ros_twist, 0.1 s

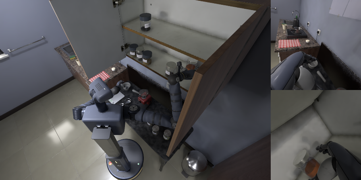R 305 -651 850, 93 -21 -29, -22 -98 0, 96, tips 15 -12 123, 21 104 125, 4 105 125, -12 106 121, -27 102 104. L 507 -95 461, 45 -61 -66, -81 -59 -1, 96, tips 15 13 123, 21 -101 126, 4 -106 125, -13 -107 121, -28 -103 103. Camera -476 -331 1513, 65 9 -75, 4 -100 -8

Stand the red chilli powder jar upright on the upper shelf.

right_twist: {linear: {x: 0.051, y: -0.031, z: 0.000}, angular: {x: -0.03, y: -0.15, z: 0.02}}
right_gripper: {position: 0.096}
right_thumb: {thumb_x: 0.000, thumb_y: 0.000, thumb_z: 0.000}
right_index: {index_x: 0.000, index_y: 0.000, index_z: 0.000}
right_middle: {middle_x: 0.000, middle_y: 0.000, middle_z: 0.000}
right_ring: {ring_x: 0.000, ring_y: 0.000, ring_z: 0.000}
right_little: {little_x: 0.000, little_y: 0.000, little_z: 0.000}
left_twist: {linear: {x: 0.000, y: 0.000, z: 0.000}, angular: {x: 0.00, y: 0.00, z: 0.00}}
left_gripper: {position: 0.096}
left_thumb: {thumb_x: 0.000, thumb_y: 0.000, thumb_z: 0.000}
left_index: {index_x: 0.000, index_y: 0.000, index_z: 0.000}
left_middle: {middle_x: 0.000, middle_y: 0.000, middle_z: 0.000}
left_ring: {ring_x: 0.000, ring_y: 0.000, ring_z: 0.000}
left_little: {little_x: 0.000, little_y: 0.000, little_z: 0.000}
